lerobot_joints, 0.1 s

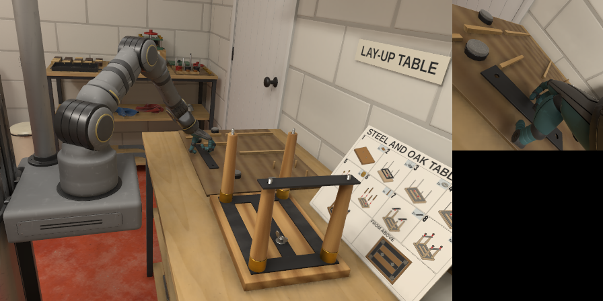R joints -55 52 -2 86 -60 31 102, 440 383 17, 0 0 -100, 100 3 0, 29, tips 13 10 91, 13 69 92, 5 36 62. Torso joints 582. Base. Camera 125 -794 571, 30 86 -40, 95 -29 9
{"j1.pos": -54.9, "j2.pos": 52.4, "j3.pos": -2.4, "j4.pos": 86.3, "j5.pos": -59.9, "j6.pos": 31.3, "j7.pos": 102.4, "grip.pos": 37, "thumb_x.pos": 12.6, "thumb_y.pos": 10.4, "thumb_z.pos": 91.0, "index_x.pos": 13.2, "index_y.pos": 68.6, "index_z.pos": 91.6, "middle_x.pos": 5.4, "middle_y.pos": 36.4, "middle_z.pos": 62.1, "t1.pos": 582.4, "forward.pos": 0.0, "left.pos": 0.0, "turn_left.pos": 0.0}

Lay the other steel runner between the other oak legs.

{"j1.pos": -53.4, "j2.pos": 50.3, "j3.pos": -1.6, "j4.pos": 87.1, "j5.pos": -59.0, "j6.pos": 31.8, "j7.pos": 99.8, "grip.pos": 37, "thumb_x.pos": 12.6, "thumb_y.pos": 10.2, "thumb_z.pos": 91.0, "index_x.pos": 13.1, "index_y.pos": 68.1, "index_z.pos": 91.9, "middle_x.pos": 5.4, "middle_y.pos": 36.4, "middle_z.pos": 62.2, "t1.pos": 582.4, "forward.pos": 0.0, "left.pos": 0.0, "turn_left.pos": 0.0}
